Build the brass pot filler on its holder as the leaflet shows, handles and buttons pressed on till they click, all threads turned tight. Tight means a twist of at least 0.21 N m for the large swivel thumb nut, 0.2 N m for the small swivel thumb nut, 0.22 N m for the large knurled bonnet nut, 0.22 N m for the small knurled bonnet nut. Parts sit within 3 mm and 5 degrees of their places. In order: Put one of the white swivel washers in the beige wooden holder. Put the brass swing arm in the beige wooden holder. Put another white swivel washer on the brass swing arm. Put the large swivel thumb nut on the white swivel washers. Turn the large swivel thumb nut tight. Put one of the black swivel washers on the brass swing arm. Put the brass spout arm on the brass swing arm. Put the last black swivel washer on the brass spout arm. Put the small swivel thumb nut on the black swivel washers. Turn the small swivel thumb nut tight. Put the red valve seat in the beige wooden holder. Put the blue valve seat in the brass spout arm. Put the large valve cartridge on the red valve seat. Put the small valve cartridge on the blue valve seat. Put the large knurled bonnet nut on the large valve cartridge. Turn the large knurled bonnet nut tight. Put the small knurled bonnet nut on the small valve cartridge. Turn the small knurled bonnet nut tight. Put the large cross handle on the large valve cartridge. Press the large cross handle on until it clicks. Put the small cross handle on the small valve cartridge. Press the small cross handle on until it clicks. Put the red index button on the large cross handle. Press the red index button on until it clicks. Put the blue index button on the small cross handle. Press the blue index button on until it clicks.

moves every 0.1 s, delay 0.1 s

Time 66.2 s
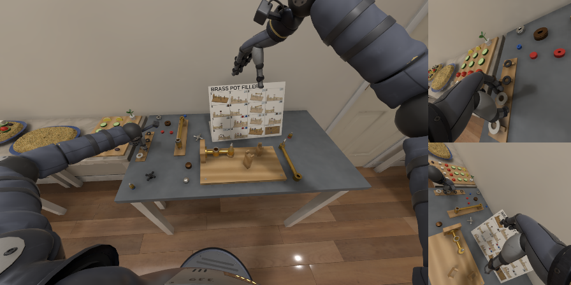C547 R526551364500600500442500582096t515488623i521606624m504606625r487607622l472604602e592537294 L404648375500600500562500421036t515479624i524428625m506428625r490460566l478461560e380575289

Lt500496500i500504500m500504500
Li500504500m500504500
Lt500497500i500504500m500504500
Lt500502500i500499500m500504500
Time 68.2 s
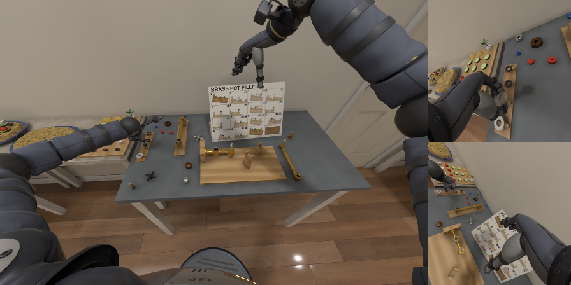C547 R526551364500600500442500582096t515488623i521606624m504606625r487607622l472604602e592537294 L410638375500600500556500417025t515474624i523434625m506434625r490459557l479460552e379571289

L545478496500516500500
L547478496500517500500r499499499l500499499
L547479496500517500500
L548481495500517500500e511497514
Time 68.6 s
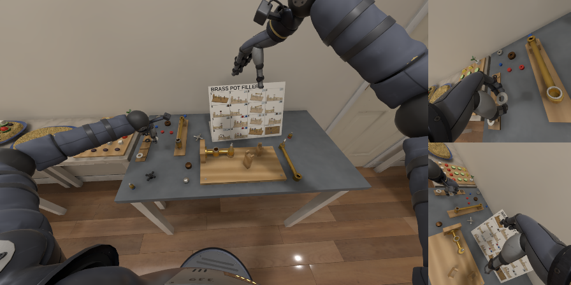C547 R526551364500600500442500582096t515488623i521606624m504606625r487607622l472604602e592537294 L430628373500600500535500406025t515474624i523434625m506434625r490458556l478459551e381571293

L548482495499517500500e512496515
L549483495499518500500e514497516
L549485495500518500500e515499516
L549487494500518500500e517499517
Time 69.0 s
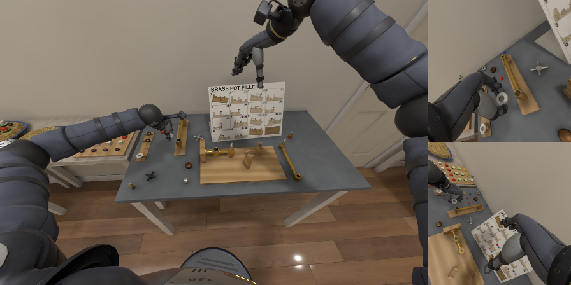C547 R526552364500600500442500582096t515488623i521606624m504606625r487607622l472604602e592537294 L451621371500600500509500400025t515474624i523434625m506434625r490458556l478458551e388570300

L550489493500517499500e519500517
L550490494500517499500e522500518
L550492494500518500500
L550494493500518500500
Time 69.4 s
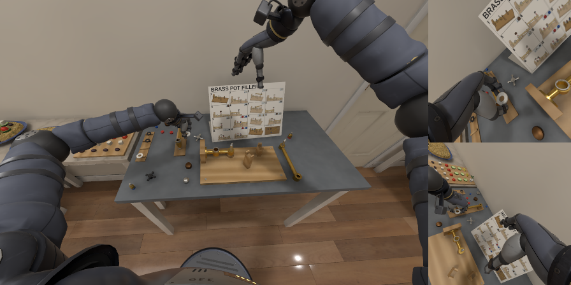C547 R526552364500600500442500582096t515488623i521606624m504606625r487607622l472604602e592537294 L473616368500600500482500402025t515474624i523434625m506434625r490458556l478458551e397570307

L551497493500518499500
L551500492500518499500
L550502492500517500500e529501515
L550505492500516500500e531502514
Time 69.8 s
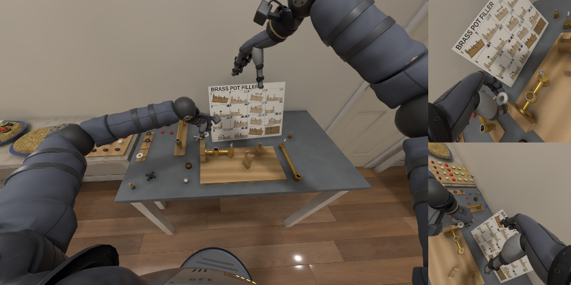C547 R526552364500600500442500582096t515488623i521606624m504606625r487607622l472604602e592537294 L495615364500600500456500410025t515474624i523434625m506434625r490458556l478458551e410571314

L548508492500516500500t501488497i500506498r500499500e532504512
L542511492500514500500m499504499e529506509
L534511494501511499500e524506506
L523510495500507499500
